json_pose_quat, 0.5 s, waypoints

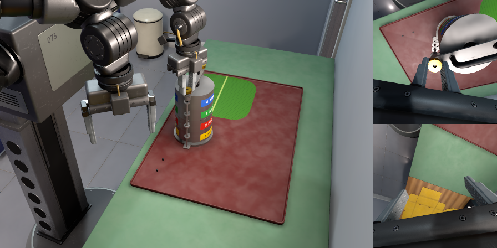R 440 -240 361, 0 0 -100, 76 65 0, 110. L 434 111 246, -1 0 -100, 42 91 0, 24. Base. Camera 788 -718 867, -30 70 -64, 92 40 1
{"right": {"position": [0.440, -0.240, 0.361], "rotation": [0.002, 0.420, 0.907, 0.000], "gripper": 0.110}, "left": {"position": [0.434, 0.111, 0.246], "rotation": [0.003, -0.214, -0.977, 0.001], "gripper": 0.024}, "base": [0.000, 0.000, 0.000]}

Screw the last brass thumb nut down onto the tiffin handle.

{"right": {"position": [0.441, -0.241, 0.361]}, "left": {"position": [0.433, 0.110, 0.246], "rotation": [0.003, -0.655, -0.755, -0.001], "gripper": 0.000}}
